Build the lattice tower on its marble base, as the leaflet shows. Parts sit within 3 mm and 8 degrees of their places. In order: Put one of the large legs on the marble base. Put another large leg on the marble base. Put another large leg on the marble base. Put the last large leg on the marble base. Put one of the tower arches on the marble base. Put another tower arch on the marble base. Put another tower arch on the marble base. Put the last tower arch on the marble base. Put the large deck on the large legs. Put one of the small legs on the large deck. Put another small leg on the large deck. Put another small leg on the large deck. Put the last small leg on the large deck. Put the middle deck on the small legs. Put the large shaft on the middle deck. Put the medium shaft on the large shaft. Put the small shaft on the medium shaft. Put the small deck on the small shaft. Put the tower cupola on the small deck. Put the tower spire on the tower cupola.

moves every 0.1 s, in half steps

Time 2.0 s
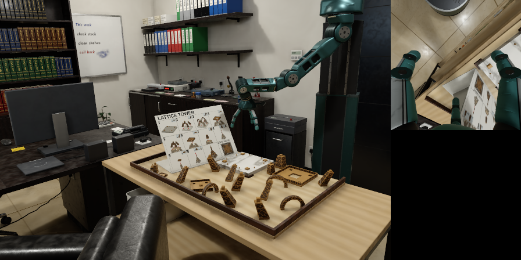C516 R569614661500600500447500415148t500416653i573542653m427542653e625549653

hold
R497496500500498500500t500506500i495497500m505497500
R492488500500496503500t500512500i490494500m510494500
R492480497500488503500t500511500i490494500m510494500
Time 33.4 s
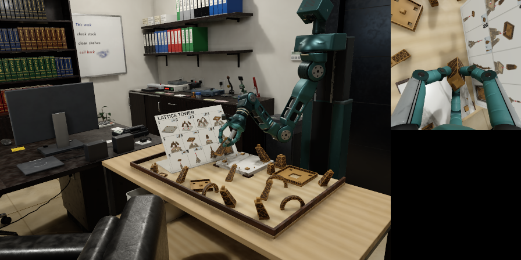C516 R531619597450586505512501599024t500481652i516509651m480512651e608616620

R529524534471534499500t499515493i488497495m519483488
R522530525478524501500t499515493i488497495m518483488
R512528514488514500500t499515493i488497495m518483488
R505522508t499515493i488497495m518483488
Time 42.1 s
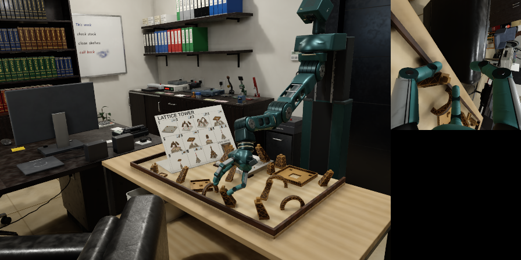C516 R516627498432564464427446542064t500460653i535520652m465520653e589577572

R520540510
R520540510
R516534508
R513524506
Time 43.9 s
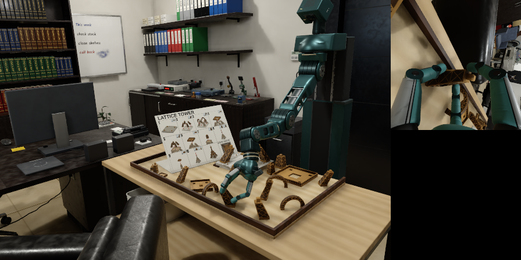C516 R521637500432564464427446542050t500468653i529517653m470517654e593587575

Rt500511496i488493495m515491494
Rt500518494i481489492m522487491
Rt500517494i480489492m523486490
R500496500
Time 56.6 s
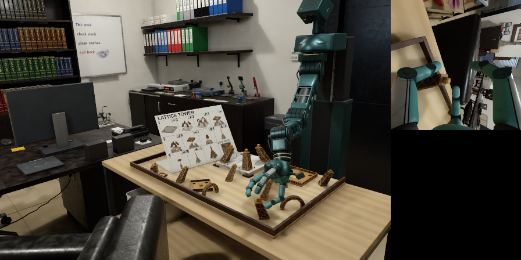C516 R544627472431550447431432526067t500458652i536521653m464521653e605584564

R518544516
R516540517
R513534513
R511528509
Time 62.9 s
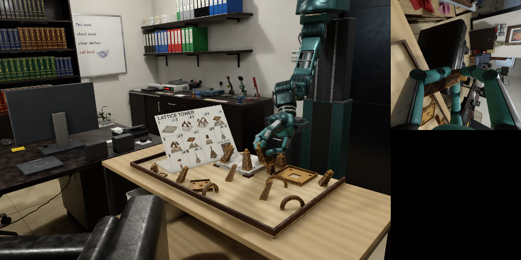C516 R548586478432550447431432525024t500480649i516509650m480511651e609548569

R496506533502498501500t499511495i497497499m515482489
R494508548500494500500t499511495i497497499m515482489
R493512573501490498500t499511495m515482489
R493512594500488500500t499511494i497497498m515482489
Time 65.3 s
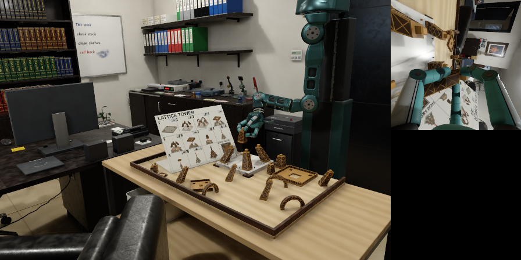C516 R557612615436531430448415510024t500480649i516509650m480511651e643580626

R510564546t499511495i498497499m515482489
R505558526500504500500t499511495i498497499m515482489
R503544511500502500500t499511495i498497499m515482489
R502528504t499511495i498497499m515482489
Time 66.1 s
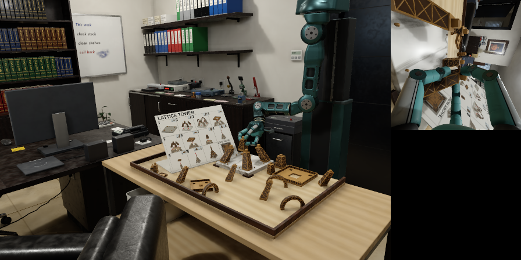C516 R559624620435531431448415512026t500479650i517510651m480511651e642580627

Rt499510496i497496498m513485492
Rt499511495i494494497m515484490
Rt499511495i495494497m515484490
Rt499511495i496495498m515483490
R500500500t499511495i497495498m514483490
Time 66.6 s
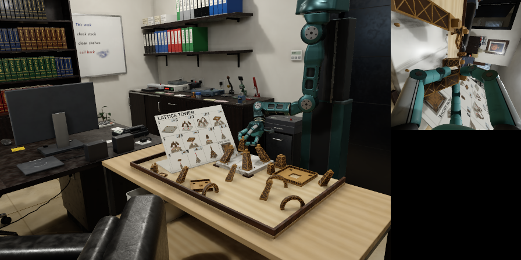C516 R559624620435531431448416512024t500480650i516509650m480511651e642580627

R500504500499504502500t499511495i497495498m514483490
R500510500496506502500t499511495i497495498m514483490
R500514500495506501500t499511495i497495498m514483490
R500516500t499511494i497495498m514483490
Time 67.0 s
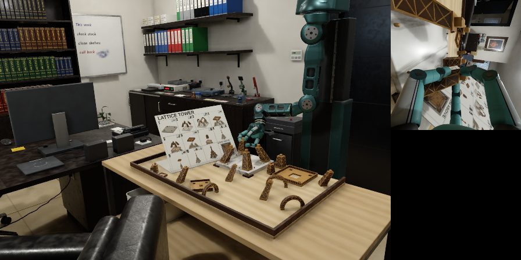C516 R558626620432528432449415516024t500480650i516509650m480511651e642580626

R500514500t499512494i497495498m514483489
R500510500t499511494i498496498m514482489
R500508500t499511494i498496498m514482489
R500508500t499511494i498496498m514482489
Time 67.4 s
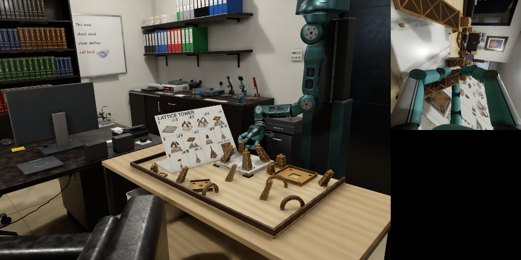C516 R558628620432528433449415516024t500480649i517510650m480511650e642580626

R500508500t499511495i498495499m514482490
R500510500t499511495i498495498m513483490
Rt499511495i498495499m514483490
Rt499511495i498495499m514483490
Rt499511495i498495499m514483490
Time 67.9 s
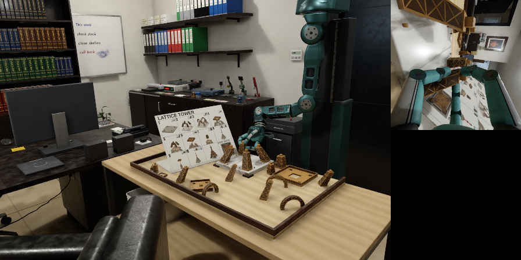C516 R558630620432528433449415516024t500480649i517510650m480511651e642580627

Rt499511495i498495499m514483490
Rt499511495i498495499m514483490
Rt499512495i498495498m514483490
Rt499512495i498495498m514483490
Rt499512495i498495498m514483490
Rt499509496i498496499m511487493
Rt500503499i499499500m504495498
Rt500499500i501500500m499500500
Rt500499500i501501500
Rt500498500i502501500m499501500
Rt500498500i503501500m499501500
Rt500496500i504502500m497502500
Rt500496500
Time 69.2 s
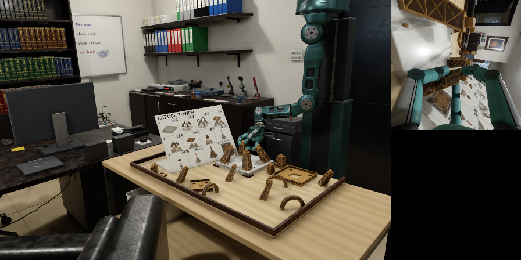C516 R558630620432528433449415516031t500476650i519511651m477513651e642580627

hold
Rt500497501i505503501m498501500
Rt500496502i505503502m498501501
R500492496t500496502i505503502m498501501
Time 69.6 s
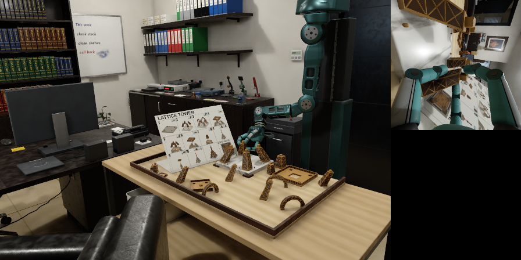C516 R558630620432528433449415516040t500472651i524514651m475515651e642580627

R501484491m498501501
R500470484t500498501
R498456476i501501500
R496440467
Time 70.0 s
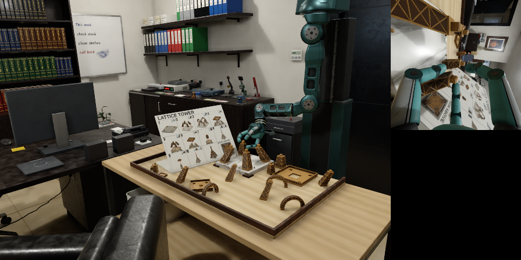C516 R558623617432529433449415516045t500469652i527515653m473515652e644580625

R496432460503498502500t500499500
R497438454513488506500
R497450451524478507500
R496466453532468510500
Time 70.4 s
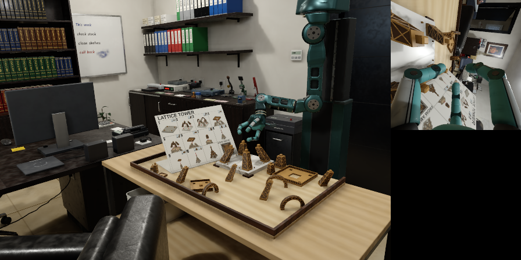C516 R558611607436534431451413503046t500468652i527516653m473516652e647579624

R497476451538460514500
R500484446544454517500
R505490442546452516500
R507494439545450515500
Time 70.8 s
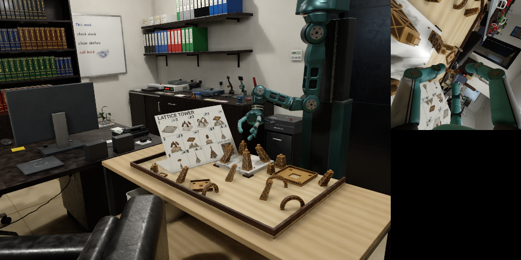C516 R558607595455551426466414461046t500468652i527516653m473516652e642580626

R510498433545448515500
R514502431543448514500
R515506429541448513500
R517510426541448513500
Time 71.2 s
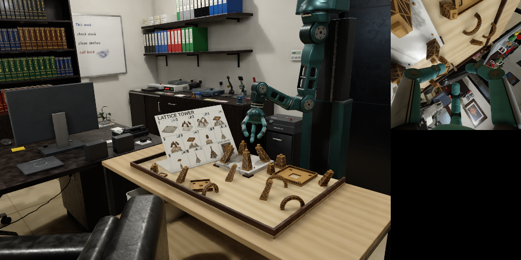C516 R561608581477570433497431428046t500468652i527516653m473516652e634579623

R518512424542448511500
R521514422543448510500
R524516418543450507500
R528520412545452506500
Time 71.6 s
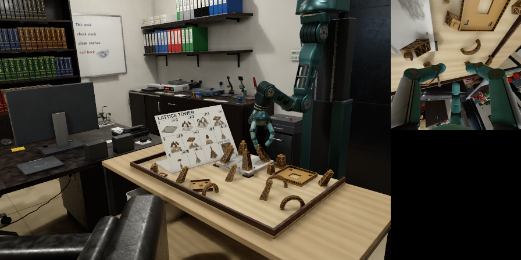C516 R566612565494588453532457416046t500468652i527516653m473516652e626577613

R531524406546452505500
R533528410545456504500
R532530419542462504500
R530532434535470505500
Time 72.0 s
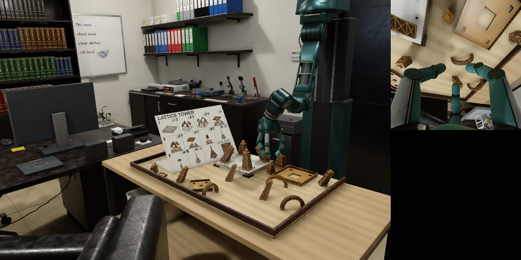C516 R573618546501599485561487421046t500468652i527516653m473516652e621571594

R526534453527478502500
R518538471516488500500
R511538486509494501500
R506532494503496502500
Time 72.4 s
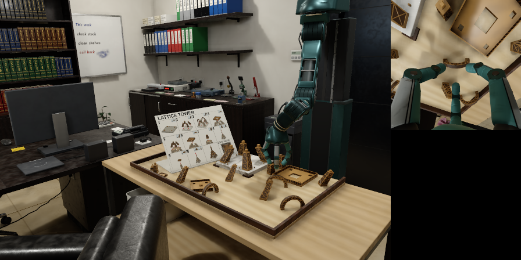C516 R578626539501600500569499428046t500468652i527516653m473516652e621566585

R503522499
R502512501
hold
hold
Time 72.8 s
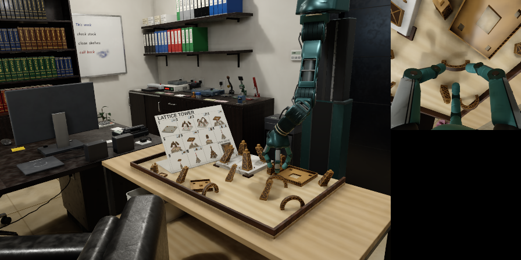C516 R578629539500600500570500429046t500468652i527516653m473516652e621566585

hold
hold
R500504500t500505500i496497500m504498500
R500510500
R500520500t500505500
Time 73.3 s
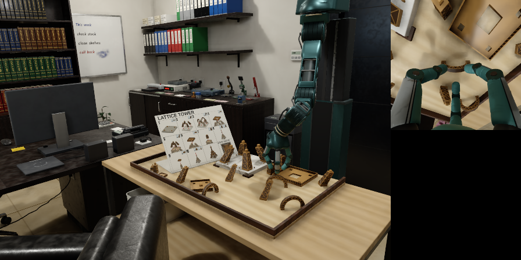C516 R578631539500600500570500429039t500472652i524514653m476514652e621566585

R500528500t500502500i499499500m501499500
R499532502t500504499i494497498m505497498
R500530500t500502500i498499500m501499500
R500522500t500504499i495497498m504497499
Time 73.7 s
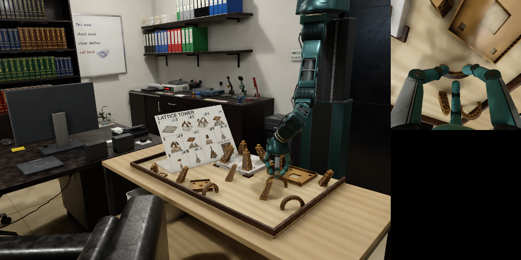C516 R578637539500600500570500429032t500475652i521512652m479512651e621565584

R500514500t500509497i489494496m511494496
Rt500501500i499499500m501500500
Rt500498502i503502502m497501502
Rt500495502
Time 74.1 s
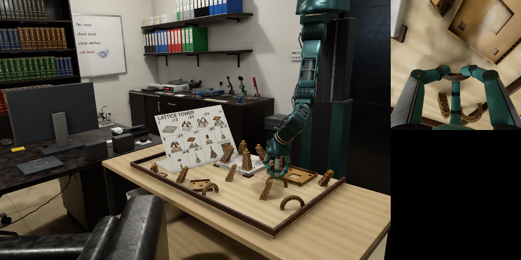C516 R578638539500600500570500429027t500477652i519511652m481511652e621565583

hold
Rt500502500i499499500m501499500
Rt500505500i496498500m505497500
hold
Rt500505500i496498500m504497500
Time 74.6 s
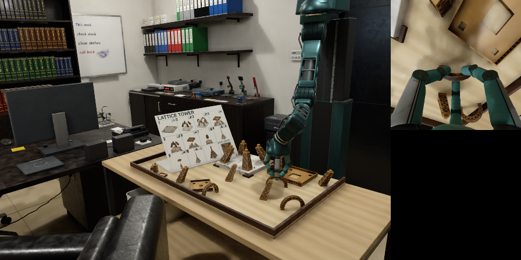C516 R578638539500600500570500429023t500480652i518510652m483510653e621565583

Rt500505500i496498500m505497500
Rt500505500i496498500m505497500
Rt500505500i496498500m505497500
Rt500500499i496497500m500500499
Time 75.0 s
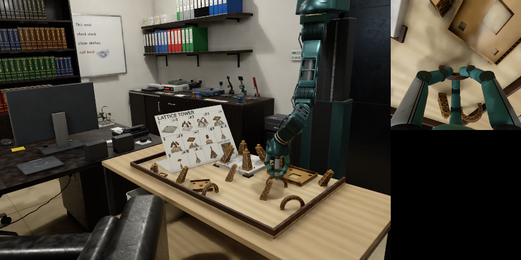C516 R578638539500600500570500429015t500485653i514508653m486508654e621565583

Rt500499500i495497500m500500499
Ri495497500
Rt500503499i497498498m505497498
Rt500506498i494497496m509495496
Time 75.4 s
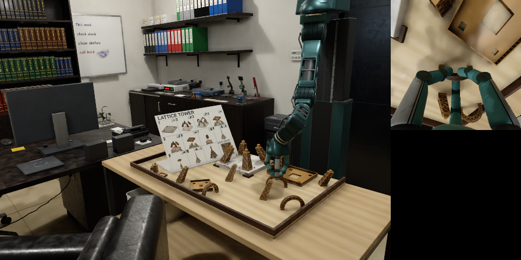C516 R578638539500600500570500429014t500484653i511506653m485509653e621565583

Rt500509496i491495494m513493494
R500496500
R500490500
R500484500
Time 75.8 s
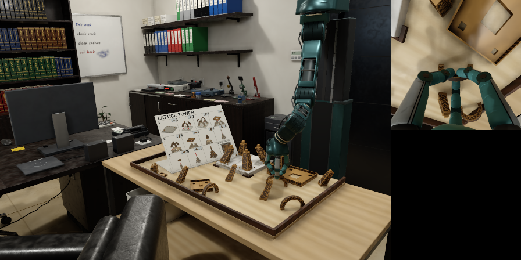C516 R578637539500600500570500429009t500488651i509505652m486508653e621565584

R500480500
R500476500
R500476500
R500482500
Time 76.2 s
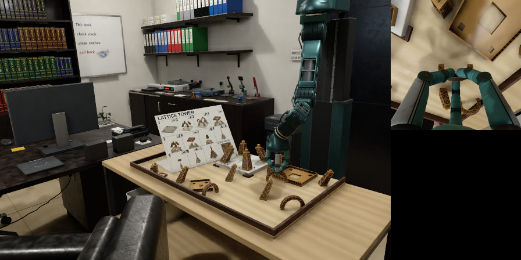C516 R578633539500600500570500429009t500489651i509505652m486508653e621566585

R500488500
R500492500
hold
hold
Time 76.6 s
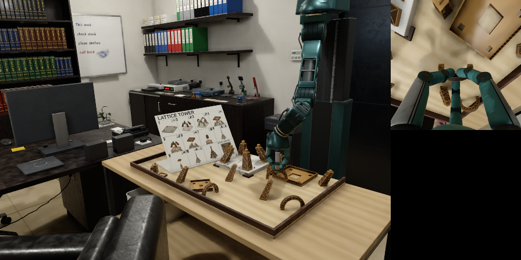C516 R578631539500600500570500429009t500489651i509505652m486508653e621566585

R499492502
R499482502
R499470506
R498460515502498501500
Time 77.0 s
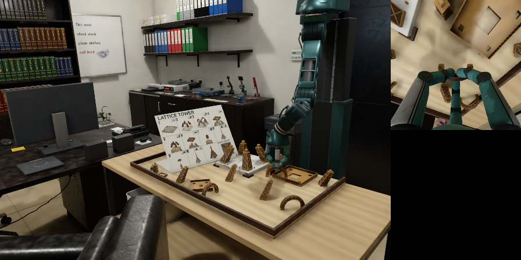C516 R578627540500600500570500429009t500489651i509505652m486508653e622566585

R496454533503494502500
R494454552504490505500
R496454577506490506500
R496456596506490509500
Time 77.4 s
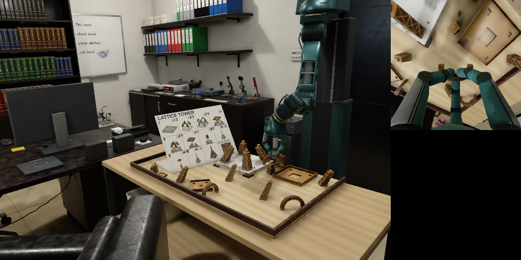C516 R577617551497600503574504433009t500489651i509505652m486508653e625571594

R495460605507490511500
R497464610507492511500
R498470611508498510500
R498476611508504510500
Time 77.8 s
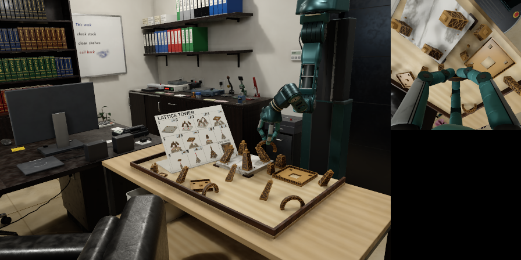C516 R576609574489599507577513437009t500489651i509505652m486508653e632577610

R500484612511510509500
R504494613512516507500
R507506612512526503500
R509516606512534500500
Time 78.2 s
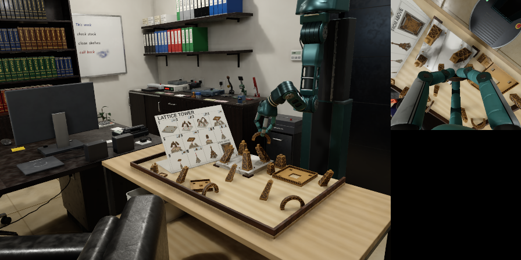C516 R577608599486598516568521430009t500489651i509505652m486508653e639579622

R510526592510540499500
R507534577505540496500
R499536556495538497500
R493536535483536497500
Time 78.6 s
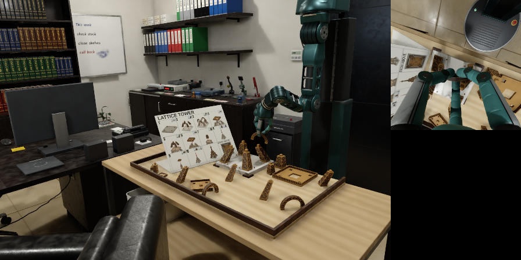C516 R578614616493598520545521413009t500489651i509505652m486508653e642580625

R484536518472532500500
R477540507466530503500
R478544498469524505500
R484544495476518504500
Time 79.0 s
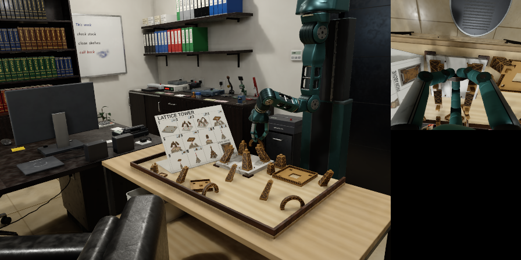C516 R574623618495600499525500403009t500489651i509505652m486508653e641580625

R490534497
R497522498496504502500
R499512497
R502504501
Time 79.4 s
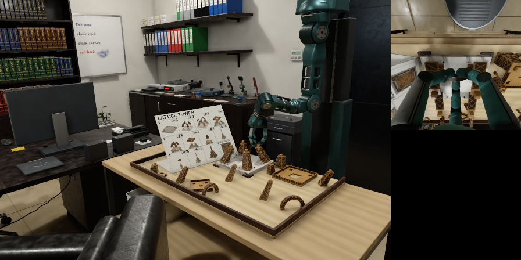C516 R573629617493600494520495402009t500489651i509505652m486508653e642580625

hold
hold
hold
R501504498
R499508497501500498500
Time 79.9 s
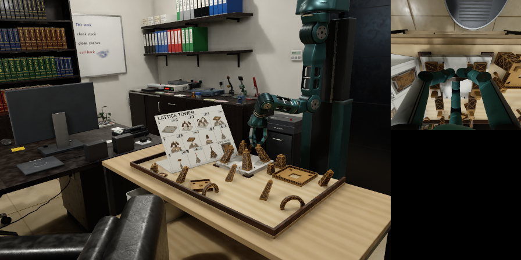C516 R573629617493600494520495402009t500489651i509505652m486508653e642580625

R498510499
R498512499
R500512500
R500510500
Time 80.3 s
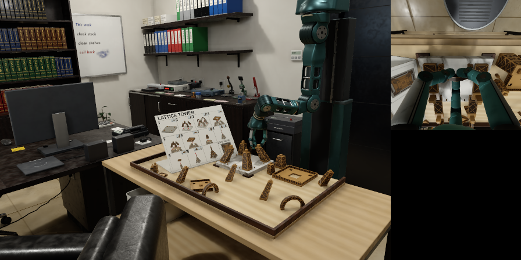C516 R573632617494600494520496402009t500489651i509505652m486508653e642580625

R500512500
R500512500
R500508500
hold
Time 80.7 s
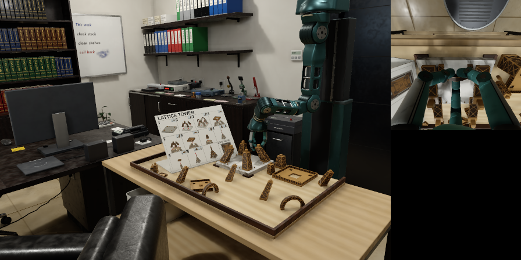C516 R573634617494600494520496402009t500489651i509505652m486508653e642580625

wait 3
Rt500502499i495497497m510494495
Rt500496500i501501499m504498497
Rt500489501i509505500m496502499
Rt500488502i511507501m493504500
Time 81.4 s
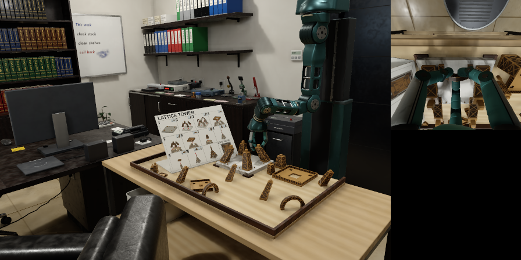C516 R573634617494600494520496402017t500482651i513508651m484509652e642580625

Rt500489502i512507502m493504500
Rt500495501i507504501
Rt500499500i502501500m498501500
hold
R500496500
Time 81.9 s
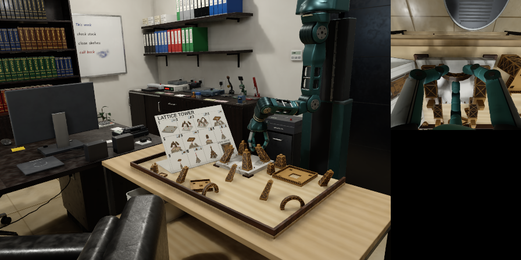C516 R573634617494600494520496402033t500475653i521512652m478512652e642580625

R500486500
R500470500
R500454500
R499440495501494498500
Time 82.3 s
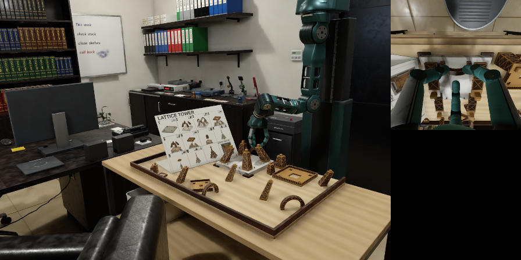C516 R573628617494600494520496402032t500476653i521512652m478512652e641580625

R496432484501486498500
R492432467499474497500
R492440448498460496500
R490450428499446495500
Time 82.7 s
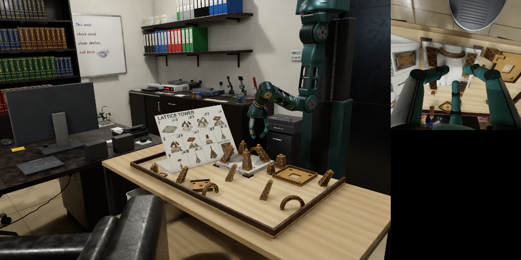C516 R572614610497600493539495408032t500476653i521512652m478512652e637579623

R491458410499438495500
R491464399498436492500
R493468391499438490500
R496472387499442490500
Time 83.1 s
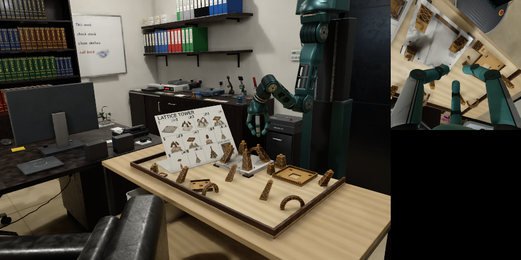C516 R570605589506600494576491435032t500476653i521512652m478512652e628577615

R498474387499446490500
R501478386500450488500
R500480383500450488500
R502480384499452490500
